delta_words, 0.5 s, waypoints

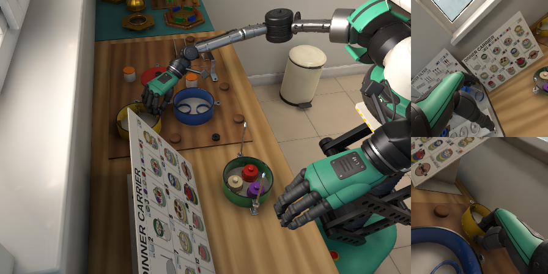R -142 764 798, -22 94 -26, -65 -34 -68, 0, tips 16 40 124, 21 54 125, 4 53 124, -13 54 122, -28 65 109. L 195 487 295, 0 100 0, 98 0 19, 96, tips 15 12 123, 21 -106 124, 4 -106 125, -13 -107 122, -28 -104 102. Base. Camera 802, 2 74 67, 100 -2 0

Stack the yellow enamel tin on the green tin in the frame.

R right 8 up 37 near 5 tipaway 0 open 1t501520492i499488496m500497499r500497499l500497500 L right 0 B500500500
